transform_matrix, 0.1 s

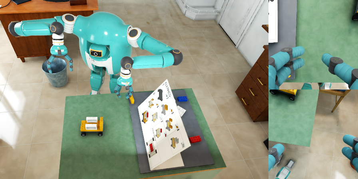R 414 -129 1111, 44 13 -89, 54 -82 15, 100, tips 0 -59 145, 12 58 147, -12 58 147. L 407 257 993, 20 0 -98, 38 -92 8, 29, tips 0 23 145, 12 -23 146, -12 -23 147. Base. Camera 1182 430 1964, -65 -9 -75, -22 97 8
right matrix: 0.711 0.545 0.444 0.414 0.550 -0.825 0.131 -0.129 0.438 0.151 -0.886 1.111; gripper: 0.100; thumb: 0.000 -0.059 0.145; index: 0.012 0.058 0.147; middle: -0.012 0.058 0.147
left matrix: 0.902 0.382 0.200 0.407 0.389 -0.921 0.003 0.257 0.186 0.075 -0.980 0.993; gripper: 0.029; thumb: 0.000 0.023 0.145; index: 0.012 -0.023 0.146; middle: -0.012 -0.023 0.147
base: 0.000 0.000 0.000

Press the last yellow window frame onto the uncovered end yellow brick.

right matrix: 0.713 0.544 0.443 0.414 0.550 -0.825 0.129 -0.128 0.436 0.152 -0.887 1.111; thumb: 0.000 -0.059 0.146
left matrix: 0.878 0.466 0.112 0.361 0.467 -0.884 0.013 0.281 0.105 0.041 -0.994 0.991
